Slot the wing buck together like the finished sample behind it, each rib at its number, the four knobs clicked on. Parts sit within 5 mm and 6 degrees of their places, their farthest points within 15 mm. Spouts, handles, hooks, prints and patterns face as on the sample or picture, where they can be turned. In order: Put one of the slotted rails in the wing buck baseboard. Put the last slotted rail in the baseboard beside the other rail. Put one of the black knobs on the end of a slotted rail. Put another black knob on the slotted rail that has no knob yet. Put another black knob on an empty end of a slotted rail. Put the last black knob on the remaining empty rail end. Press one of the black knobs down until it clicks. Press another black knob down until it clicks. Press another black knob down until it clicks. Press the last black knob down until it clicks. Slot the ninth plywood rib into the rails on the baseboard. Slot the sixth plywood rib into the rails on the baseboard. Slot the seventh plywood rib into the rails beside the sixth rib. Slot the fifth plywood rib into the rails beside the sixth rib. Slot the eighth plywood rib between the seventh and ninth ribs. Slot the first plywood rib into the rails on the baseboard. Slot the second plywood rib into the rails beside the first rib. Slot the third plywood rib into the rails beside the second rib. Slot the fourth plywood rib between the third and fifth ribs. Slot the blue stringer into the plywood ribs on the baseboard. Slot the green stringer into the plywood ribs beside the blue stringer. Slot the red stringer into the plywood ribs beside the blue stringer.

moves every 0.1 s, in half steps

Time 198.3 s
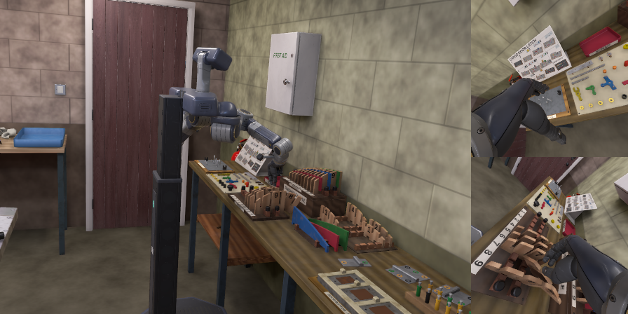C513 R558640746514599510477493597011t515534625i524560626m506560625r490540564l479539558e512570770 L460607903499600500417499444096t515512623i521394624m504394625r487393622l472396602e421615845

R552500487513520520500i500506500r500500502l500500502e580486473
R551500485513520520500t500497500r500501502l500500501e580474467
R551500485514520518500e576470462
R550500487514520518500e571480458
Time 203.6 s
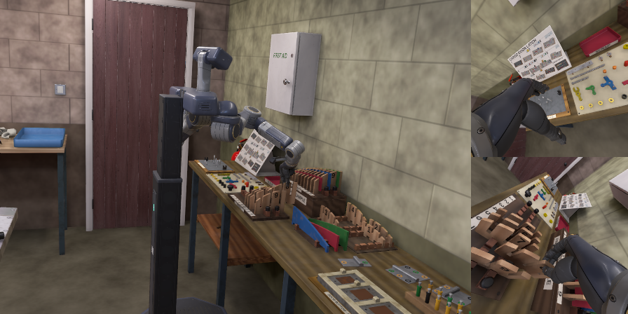C513 R572641753522597513471493595004t515538624i524556626m507557625r490542556l478542551e521566767 L460607903499600500417499444096t515512623i521394624m504394625r487393622l472396602e421614845

R466492499496488485500e458494513
R456498492499492492500e464492511
R451502486500496497500
R449504482
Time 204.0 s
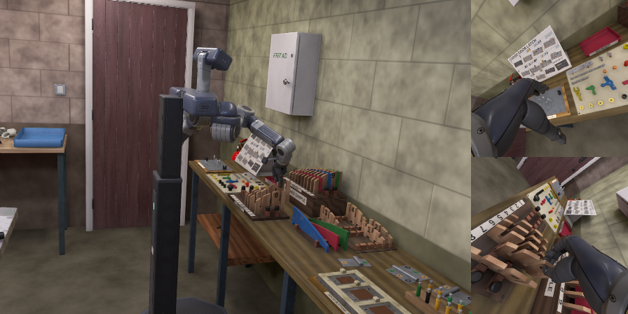C513 R563641751527595513466497594004t515538624i524556626m507557625r490542556l478542551e514565769 L460607903499600500417499444096t515512623i521394624m504394625r487393622l472396602e421615845

R450508480
R459506485
R470504490e485496504
R483502492
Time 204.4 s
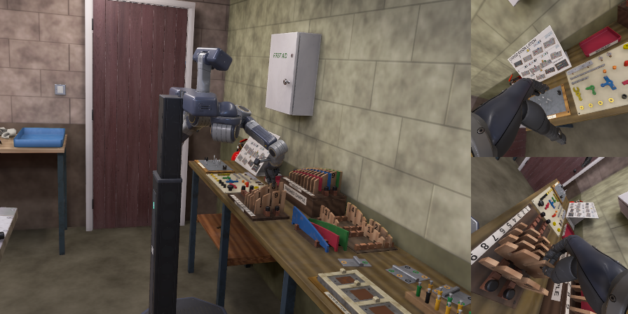C513 R555642749527595513466497594004t515538624i524556626m507557625r490542556l478542551e509566770 L460607903499600500417499444096t515512623i521394624m504394625r487393622l472396602e421615845

hold
hold
R500498497
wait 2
Rt503519492i497489495r500501500
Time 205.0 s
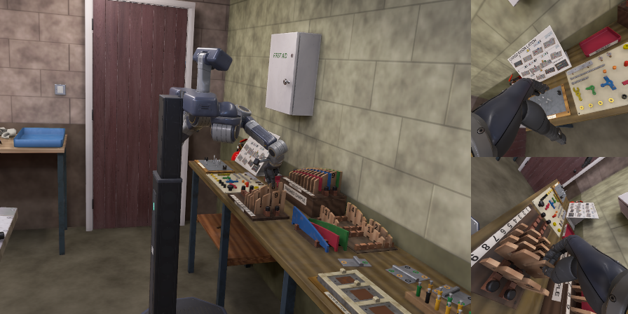C513 R555642749527595513466497594004t515538624i524556626m507557625r490542556l478542551e509566770 L460607903499600500417499444096t515512623i521394624m504394625r487393622l472396602e421615846

hold
hold
R500502497500502503500
R500508497502502504500
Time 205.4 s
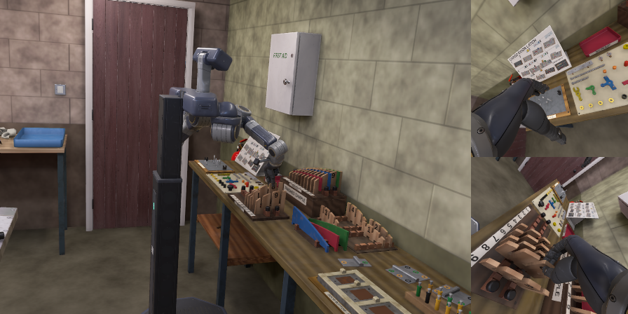C513 R555643749526596513466496594004t515537624i523556625m507556625r490543556l478542551e510566770 L460607903499600500417499444096t515512623i521394624m504394625r487393622l472396602e421615845

R500512497
R500512497502502501500
R500514497
R500516497500500500500
